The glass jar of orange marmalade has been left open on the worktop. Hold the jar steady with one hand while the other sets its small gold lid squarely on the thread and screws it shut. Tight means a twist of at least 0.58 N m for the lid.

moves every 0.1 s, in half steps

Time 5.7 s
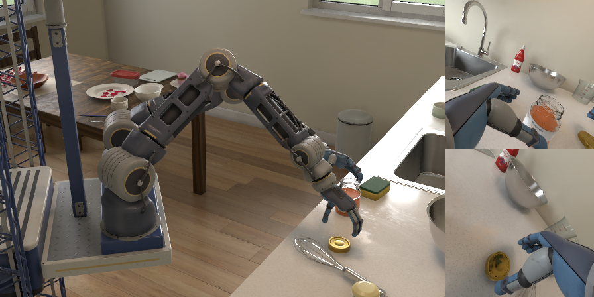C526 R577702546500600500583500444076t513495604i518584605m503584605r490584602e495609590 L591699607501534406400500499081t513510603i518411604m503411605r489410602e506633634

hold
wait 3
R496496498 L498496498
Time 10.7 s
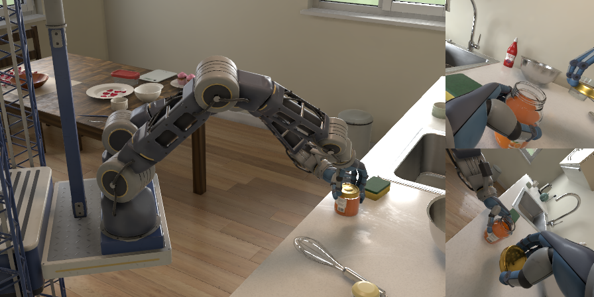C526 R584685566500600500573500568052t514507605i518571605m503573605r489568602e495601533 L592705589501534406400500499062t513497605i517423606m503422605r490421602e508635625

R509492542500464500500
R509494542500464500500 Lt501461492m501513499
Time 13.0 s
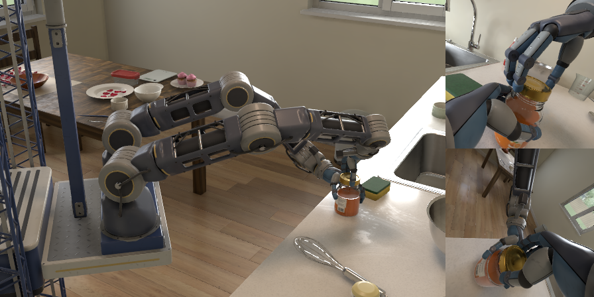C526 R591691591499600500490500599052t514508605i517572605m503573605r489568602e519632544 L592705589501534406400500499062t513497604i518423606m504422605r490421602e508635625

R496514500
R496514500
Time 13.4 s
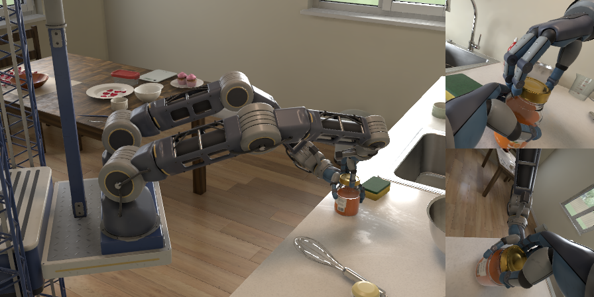C526 R591691591500600500490500599052t514507605i517572605m503573605r489568603e519632544 L592705590501534406400500499062t513497604i518423606m504422605r490421602e508635625

R498500498
R498488498
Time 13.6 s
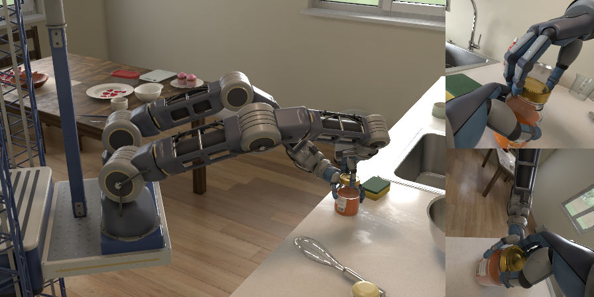C526 R591691591500600500490500599052t514507605i517572605m503573605r489568603e519632544 L592705590501534406400500499062t513497604i518423606m504422605r490421602e508636625

R496482498
R496478500t500539489
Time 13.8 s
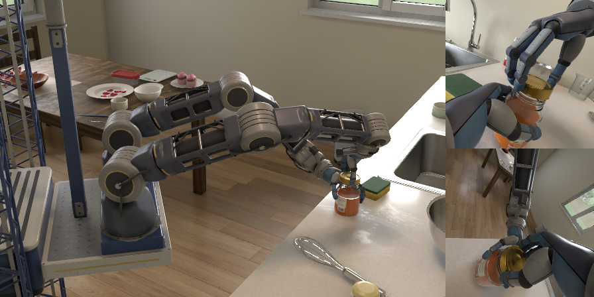C526 R591689591499600500490500599052t514507605i517571605m503573605r489568603e519631544 L592705589500534406400500499062t513497604i518423606m504422605r490421602e508636625

R498484500
R498490500
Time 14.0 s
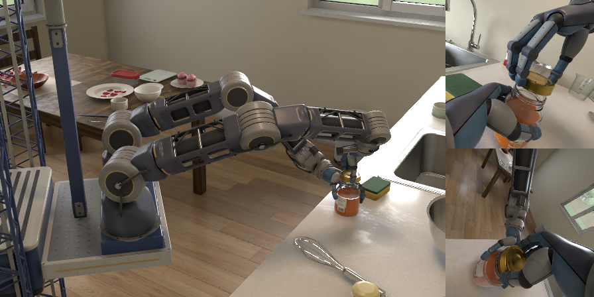C526 R591688591499600500490500599052t513507605i517571605m503573605r489568603e519631545 L592705589500534406400500500062t513497604i518423606m504422605r490421602e508635625

hold
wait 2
R498500498
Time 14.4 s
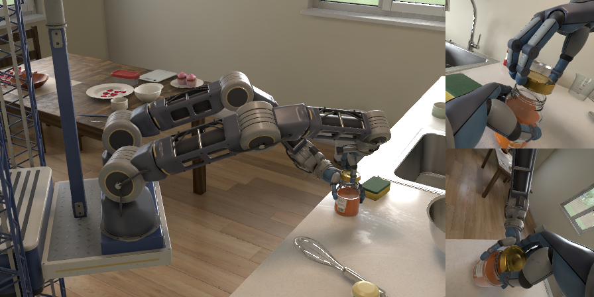C526 R591688591499600500490500599052t513507605i517571605m503573605r489568603e519631544 L592705589500534406400500500062t513497604i518423606m504422605r490421602e508635625

R496506498
R496512498
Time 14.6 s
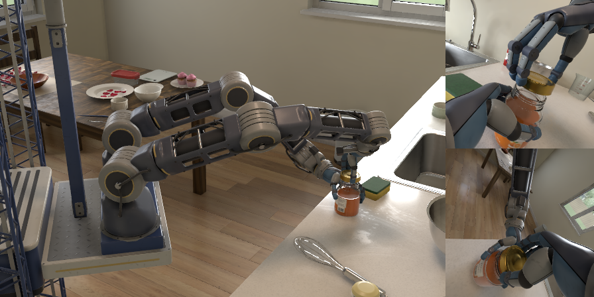C526 R591688590499600500490500599052t513507605i517571605m503573605r489568603e519631544 L592705589500534406400500499062t513497604i518423606m504422605r490421602e508635625

R498514500
R498516500
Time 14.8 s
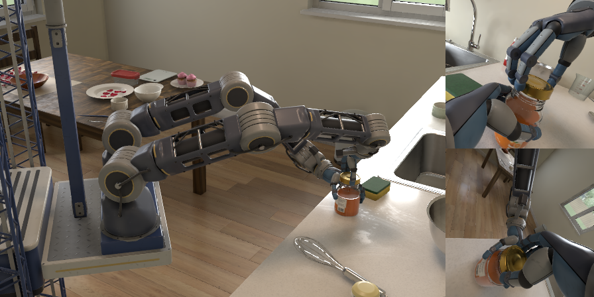C526 R591690590499600500490500599052t513507605i517571605m503573605r489568603e519632544 L592705589500534406400500499062t513497604i518423606m504422605r490421602e508635625

R496514500
R496508500
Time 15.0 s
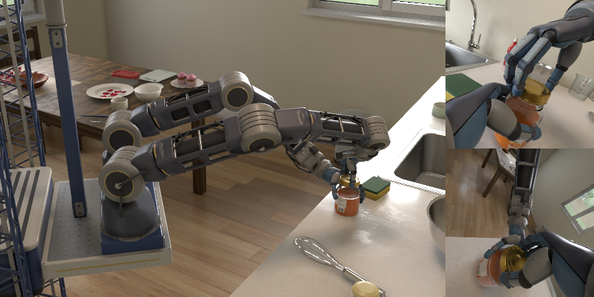C526 R591692590499600500490500599052t513507605i517571605m503573605r489568603e519632544 L592705589500534406400500499062t513497604i518423606m504422605r490421602e508635625

hold
R498498500
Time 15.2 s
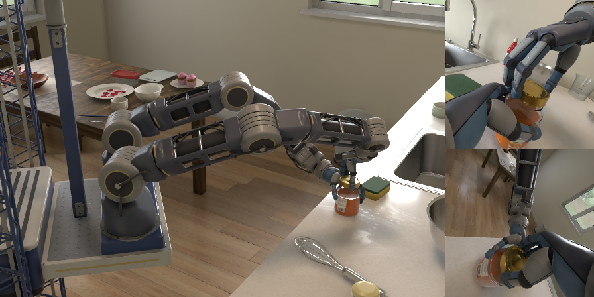C526 R590693591499600500490500599052t513507605i517571605m503573605r489568603e519632544 L592705589500534406400500499062t513497604i518423606m504422605r490421602e508635625

hold
hold
Re504508494
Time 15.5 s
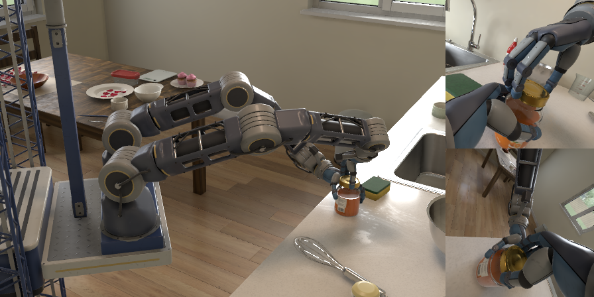C526 R590692591499600500489500599052t513507605i517571605m503573605r489568603e519632544 L592705589500534406400500499062t513497604i518423606m504422605r490421602e508635625

Re506516484
Re505520480
